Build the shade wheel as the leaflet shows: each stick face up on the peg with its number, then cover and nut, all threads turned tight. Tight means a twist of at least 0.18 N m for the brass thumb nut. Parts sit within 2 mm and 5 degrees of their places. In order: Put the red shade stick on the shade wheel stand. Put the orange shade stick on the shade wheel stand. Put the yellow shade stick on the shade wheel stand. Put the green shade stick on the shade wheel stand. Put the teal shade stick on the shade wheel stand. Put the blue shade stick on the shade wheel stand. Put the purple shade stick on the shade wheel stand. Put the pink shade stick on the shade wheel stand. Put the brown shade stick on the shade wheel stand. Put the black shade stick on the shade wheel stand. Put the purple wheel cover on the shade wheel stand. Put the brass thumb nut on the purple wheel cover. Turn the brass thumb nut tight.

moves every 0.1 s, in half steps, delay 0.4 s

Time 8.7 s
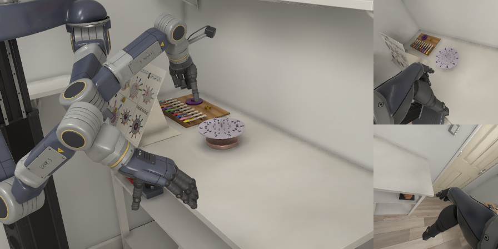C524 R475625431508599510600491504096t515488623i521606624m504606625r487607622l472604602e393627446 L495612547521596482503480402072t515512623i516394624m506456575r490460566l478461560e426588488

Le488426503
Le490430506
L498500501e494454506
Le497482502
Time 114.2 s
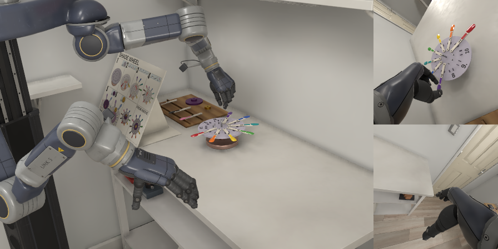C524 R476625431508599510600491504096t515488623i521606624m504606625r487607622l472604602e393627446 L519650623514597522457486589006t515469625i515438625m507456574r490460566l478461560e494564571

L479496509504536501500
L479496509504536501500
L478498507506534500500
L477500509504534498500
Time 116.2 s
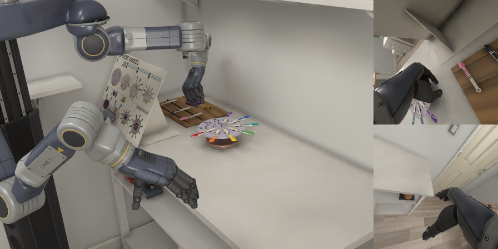C524 R476625431508599510600491504096t515488623i521606624m504606625r487607622l472604602e393627446 L496652634533594496578475557006t515469625i515438625m507456574r490460566l478461560e492575578

L488506514497536503500
L491506513497534503500
L492504512499534504500
L492504512498536506500
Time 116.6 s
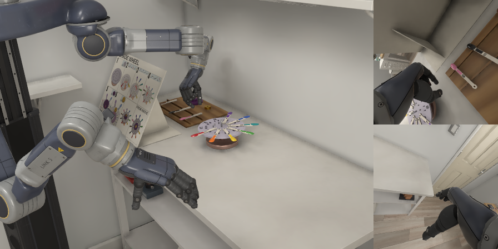C524 R476625431508599510600491504096t515488623i521606624m504606625r487607622l472604602e393627446 L494654637529595486591477534006t515469625i515438625m507456574r490460566l478461560e492579580

L492504512498536506500
L492504512499534504500
L494504510499534504500
L494504510498536506500
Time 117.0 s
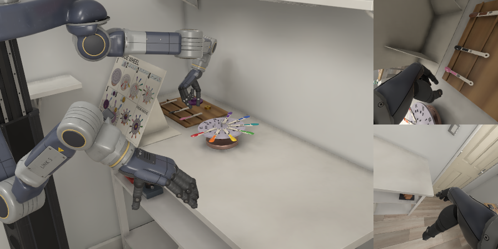C524 R476625431508599510600491504096t515488623i521606624m504606625r487607622l472604602e393627446 L492655640522595478597480511006t515469625i515438625m507456574r490460566l478461560e491581580

L492504509499536507500
L492504509499534507500
L492504509500534506500
L492504509500536506500
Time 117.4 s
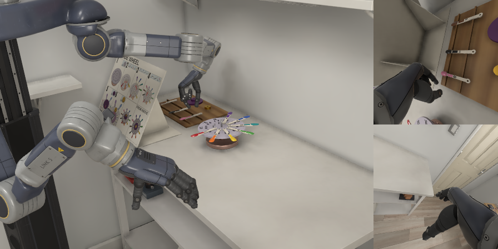C524 R476625431508599510600491504096t515488623i521606624m504606625r487607622l472604602e393627446 L490656642511595471598485485006t515469625i515438625m507456574r490460566l478461560e491584579

L491504508502534507500
L492506506502534507500
L494506508502536507500
L492506509502536507500
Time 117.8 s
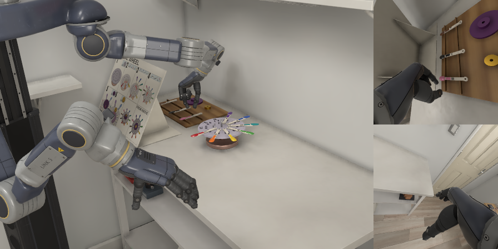C524 R476625431508599510600491504096t515488623i521606624m504606625r487607622l472604602e393627446 L489658645496595469589490455006t515469625i515438625m507456574r490460566l478461560e491587575

L491508508502534507500
L490510505503532505500
L493514505503530505500
L493516505503524505500
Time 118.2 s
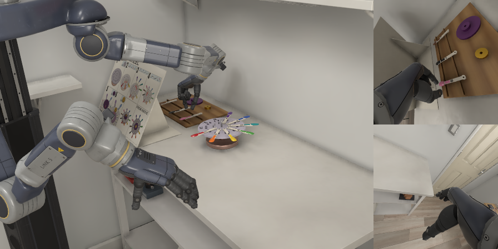C524 R476625431508599510600491504096t515488623i521606624m504606625r487607622l472604602e393627446 L487659647482595473574495433006t515469625i515438625m507456574r490460566l478461560e491591569

L493520502502514501500
L497522500
L497516500
hold
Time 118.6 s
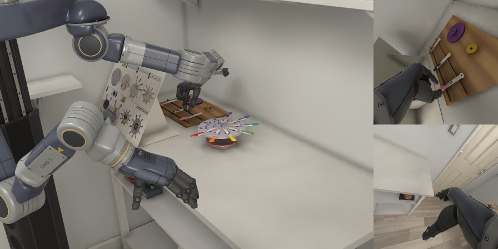C524 R476625431508599510600491504096t515488623i521606624m504606625r487607622l472604602e393627446 L486662648473594480557499418006t515469625i515438625m507456574r490460566l478461560e490594564

hold
hold
L498498499
hold
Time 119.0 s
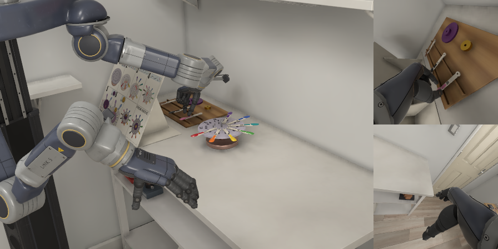C524 R476625431508599510600491504096t515488623i521606624m504606625r487607622l472604602e393627446 L485666649471594482552500415006t515469625i515438625m507456574r490460566l478461560e489597563

hold
L497510500
L498520499500502500500
L498520499
L497514500
L496506499
hold
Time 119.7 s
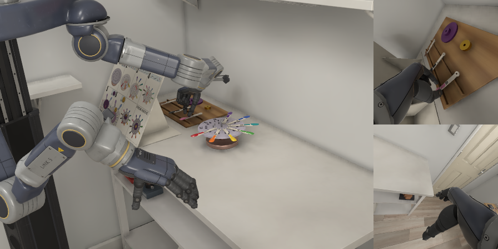C524 R476625431508599510600491504096t515488623i521606624m504606625r487607622l472604602e393627446 L485667649471594482552500415006t515469625i515438625m507456574r490460566l478461560e489597563

hold
hold
Lt500493499i501504500
hold
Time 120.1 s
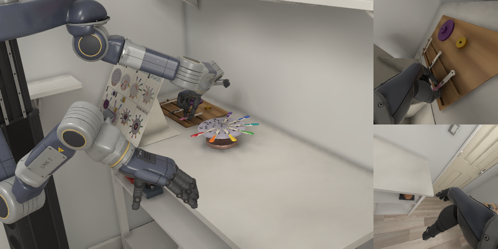C524 R476625431508599510600491504096t515488623i521606624m504606625r487607622l472604602e393627446 L485671649471594482552500414006t515469625i515438625m507456574r490460566l478461560e488599564

hold
Lt500498500i500502500
Lt500498499i500504499m500501499r500499500l501500499
Lt500495498i500506498m500500497r500499498l501500497
Lr500500497
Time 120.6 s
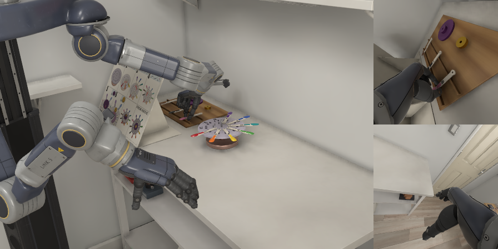C524 R476625431508599510600491504096t515488623i521606624m504606625r487607622l472604602e393627446 L485671649471594482552500414001t515464624i516441625m507456574r490460566l478461560e488599564

Lt501494498i501506498m500500497r500500497
Lm500500497r500500497l501500497
Lm500500497r500500497
Lm500500497
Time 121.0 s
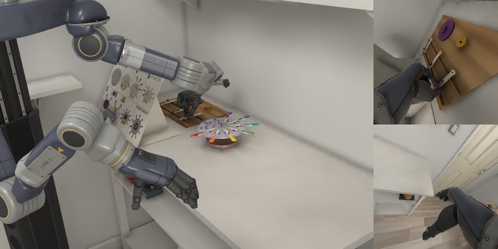C524 R476625431508599510600491504096t515488623i521606624m504606625r487607622l472604602e393627446 L485671649471594482552500414000t515464624i516442625m507456573r490460565l479461559e489599564

Lt500494499l501500501
Lr500499499l501500501
hold
hold
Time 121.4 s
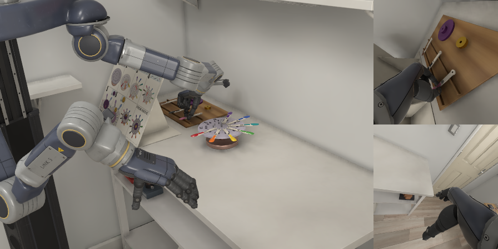C524 R476625431508599510600491504096t515488623i521606624m504606625r487607622l472604602e393627446 L485671649471594482552500414000t515463624i516442625m507456569r490460561l479461555e489599564

hold
Lt501494498
hold
hold
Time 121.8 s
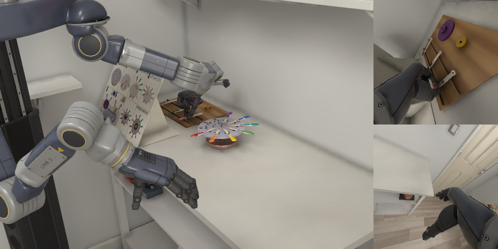C524 R476625431508599510600491504096t515488623i521606624m504606625r487607622l472604602e393627446 L485671649471594482552500414000t515463624i516442625m507456568r490459560l480461555e489599564

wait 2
L498480499500498500500
L498462499500492500500
L500462497498484499500
L501474496497474495500
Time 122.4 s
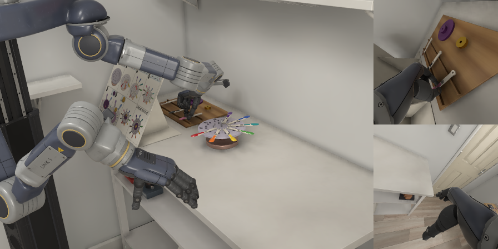C524 R476625431508599510600491504096t515488623i521606624m504606625r487607622l472604602e393627446 L485671649471594482552500414000t515463624i516442625m507456568r490459560l480461555e489599564

L502482494497466495500
L501484493497464495500
L502486491497464495500
L503488490495464493500
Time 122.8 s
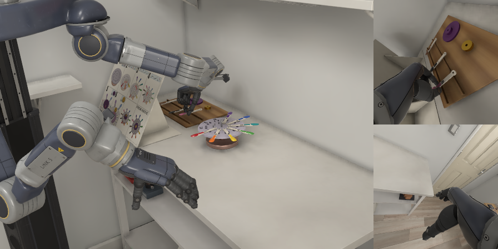C524 R476625431508599510600491504096t515488623i521606624m504606625r487607622l472604602e393627446 L485664648473594479559499419000t515463624i516442625m507456568r490459560l480461555e490594566

L502490491498464493500
L502492491498464493500
L502492488498464493500
L502492488498464493500
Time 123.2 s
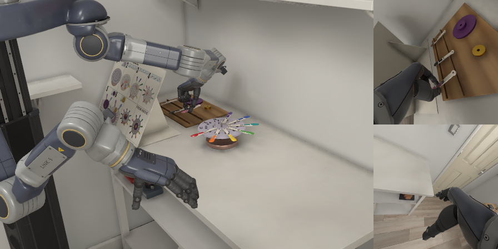C524 R476625431508599510600491505096t515488623i521606624m504606625r487607622l472604602e393627446 L487662646483594472577495436000t515463624i516442625m507456568r490459560l480461555e491591571

L505492488498464493500
L503492490500464494500
L505492488500464494500
L506490487500462494500
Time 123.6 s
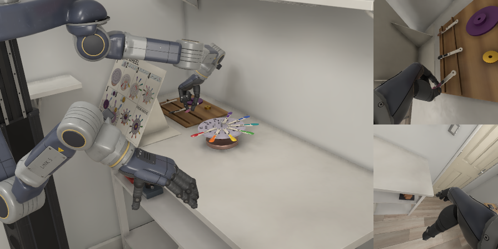C524 R476625431508599510600491504096t515488623i521606624m504606625r487607622l472604602e393627446 L489660644498595467592489463000t515463624i516442625m507456568r490459560l480461555e490587579

L507492485501462496500
L507492485501464496500
L509492487501464496500
L509492487500464497500
